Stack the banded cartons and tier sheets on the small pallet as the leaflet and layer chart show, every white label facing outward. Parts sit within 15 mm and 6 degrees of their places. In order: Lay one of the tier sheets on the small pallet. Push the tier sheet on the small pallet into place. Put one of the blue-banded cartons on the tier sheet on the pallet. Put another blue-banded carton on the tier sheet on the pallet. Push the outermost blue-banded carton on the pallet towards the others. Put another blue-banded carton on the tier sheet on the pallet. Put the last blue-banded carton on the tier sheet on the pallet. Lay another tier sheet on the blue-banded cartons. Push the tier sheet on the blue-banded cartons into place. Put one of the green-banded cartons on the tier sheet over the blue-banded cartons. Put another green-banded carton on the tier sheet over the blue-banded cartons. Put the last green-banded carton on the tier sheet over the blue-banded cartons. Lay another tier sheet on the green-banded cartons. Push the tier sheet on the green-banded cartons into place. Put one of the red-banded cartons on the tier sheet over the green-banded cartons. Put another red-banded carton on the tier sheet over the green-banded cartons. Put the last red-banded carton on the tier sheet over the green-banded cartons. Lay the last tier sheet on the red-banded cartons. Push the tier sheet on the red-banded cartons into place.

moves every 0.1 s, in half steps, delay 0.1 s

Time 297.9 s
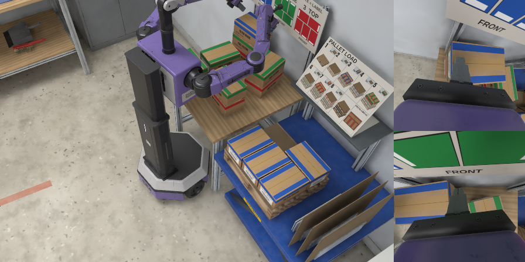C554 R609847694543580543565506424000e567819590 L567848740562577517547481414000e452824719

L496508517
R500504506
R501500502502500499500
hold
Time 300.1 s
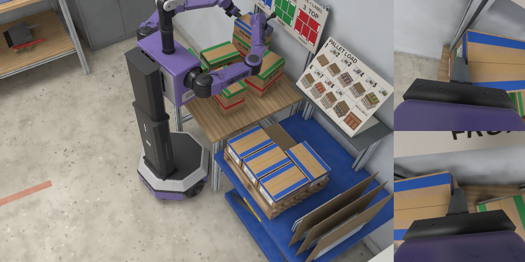C554 R606866698545579542564505423000e567829592 L566866740561577520549483415000e450833720

R485494511 L510494478
R482488508 L507486475
R474472500 L498472468
R464454491 L488454462
R454432482 L478430453
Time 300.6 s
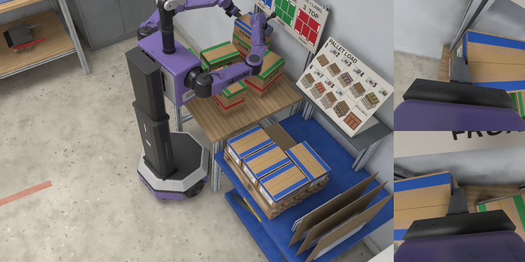C554 R606865698545579542564504423000e568827591 L566866740561577520549483415000e448832720

R446416475 L471412447
R443414472 L467410442498504494500
R443422467504496500500 L466418438
R443438463 L462432429498502494500
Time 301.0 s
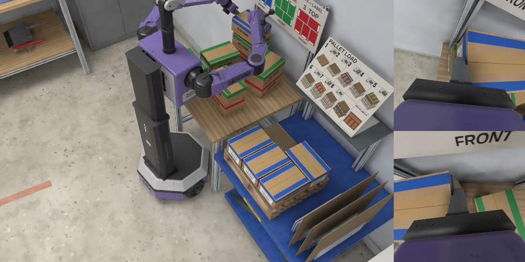C554 R600855692545579542564504423000e570821585 L560855735560578520550483415000e443826722

R443450452503494501500 L458446420498502494500
R439464443502492499500 L451458408498500494500
R437470437502490499500 L448468400498498494500
R437478433503490501500 L444472398498496494500
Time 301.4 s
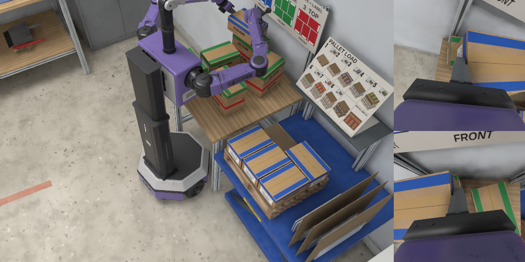C554 R593849684544579543566504425000e573818575 L552849725559578521552483416000e437823723

R437480433503488501500 L446476397498496494500
R439482432503488501500 L446476397500496494500e471494503
R439482432503488501500 L446478397500496494500e477498503
R439482432503490501500 L444478398499496492500e483496501
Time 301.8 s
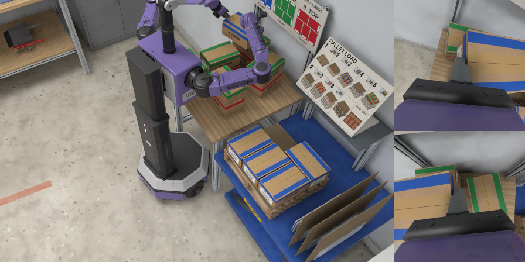C554 R585847672541579546570505429000e575818563 L542848711558578524557483419000e432822724

R437482433503490501500 L445478399497496493500
R437482433500490500500 L446478401500496494500
R439482432500490500500e498504444 L446478401500496494500
R439482432501490502500 L446480401500496494500
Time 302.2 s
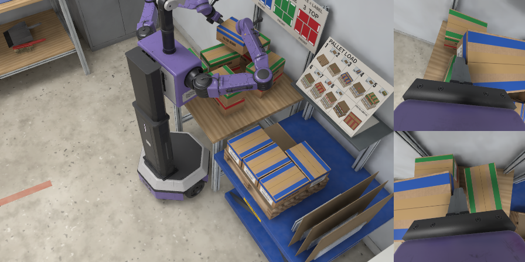C554 R577846660539579548574505433000e575818552 L532846697556578527561483423000e430819723

R439484432503490501500 L446480401500496494500
R439484432503490501500 L448480402500496494500
R439484432502490499500 L449480404500496494500
R443484437501490502500 L453480409500496494500
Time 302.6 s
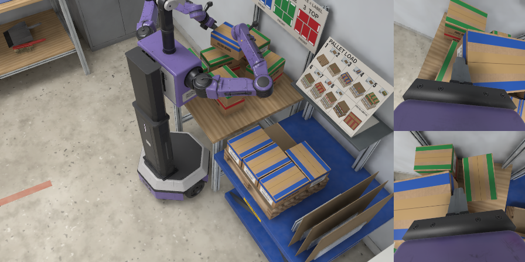C554 R569845648536578550577505437000e573820541 L522845683555578530565483426000e432814722

R448486444501490502500 L457482418
R459488459 L471484436499500492500
R467490473 L483486455
L493486473
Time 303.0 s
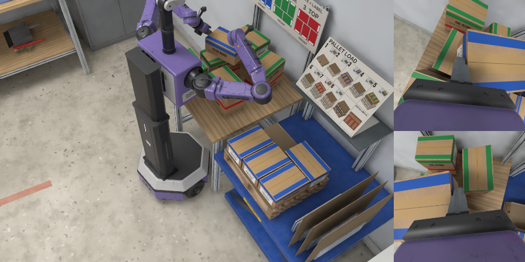C554 R563844640534579552580505440000e571820534 L515844672554578532567483428000e435811721

R482492499500498500500
L504486490501504493500
hold
hold
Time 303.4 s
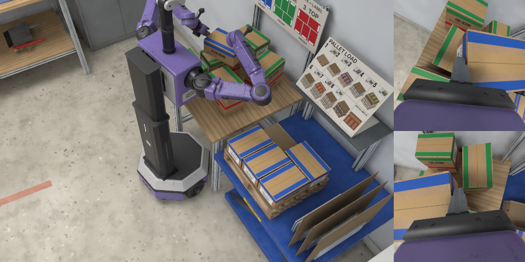C554 R562844638534579552581504441000e571820532 L513844670554578532568483429000e436809720

hold
hold
B500500497
B499500494
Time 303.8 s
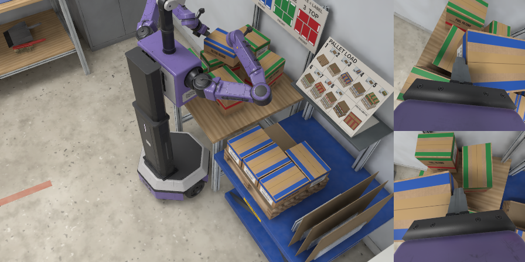C554 R562844638534579552580504441000e571820532 L514844670553578533568483429000e437809720

B499500491
B498500489
B498500487
L507488491 B498500485
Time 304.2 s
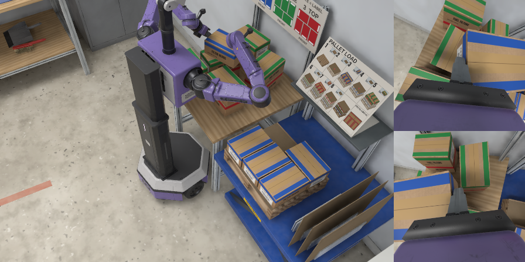C554 R563844634535579551579504439000e569820530 L515844667554578531566483427000e439809720

B498500484
B497500483
R488492503 B497500482
B498500482
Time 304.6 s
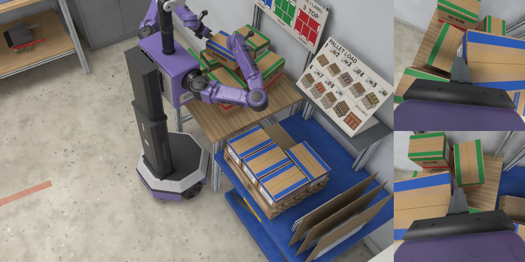C554 R564844628538579549576504435000e564820522 L518844663556578528562483424000e445809720

B498500483
B498500484
B497500485
B498500486
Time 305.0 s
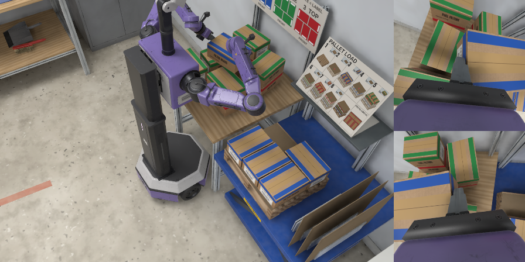C554 R565844622540579547572504431000e560820516 L521844659557578526559483421000e451809719

B498500489
B499500492
B499500494
hold
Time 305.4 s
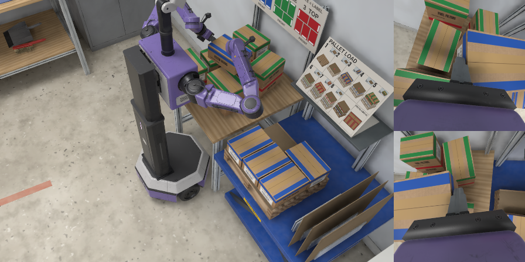C554 R565844618541579546571504429000e557820513 L522844657558578524557483419000e453809719

B500500498
B500500497
B499500494
B499500491
